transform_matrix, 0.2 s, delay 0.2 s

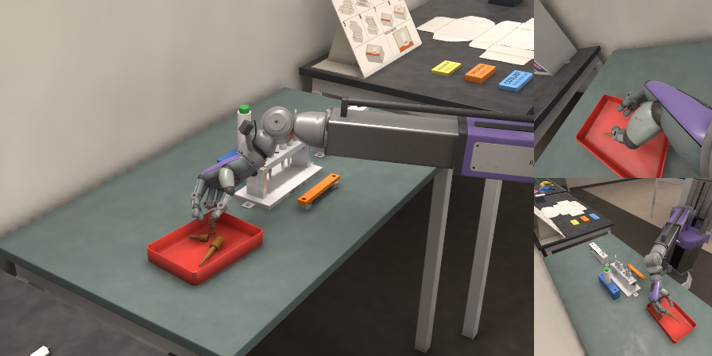R 702 535 81, -36 72 -60, 93 24 -27, 27, tips 14 26 122, 24 68 123, 7 69 123, -9 34 84, -18 32 70. Base. Camera -221 1408 824, 58 -67 -47, -75 -66 0
matrix: 0.056 0.933 -0.356 0.702 0.653 0.236 0.720 0.535 0.755 -0.273 -0.596 0.081; gripper: 0.027; thumb: 0.014 0.026 0.122; index: 0.024 0.068 0.123; middle: 0.007 0.069 0.123; ring: -0.009 0.034 0.084; little: -0.018 0.032 0.070
base: 0.000 0.000 0.000

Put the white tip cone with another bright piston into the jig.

matrix: 0.022 0.945 -0.325 0.699 0.730 0.207 0.651 0.496 0.683 -0.252 -0.686 0.172; gripper: 0.028; thumb: 0.015 0.026 0.121; index: 0.024 0.068 0.124; ring: -0.009 0.031 0.078
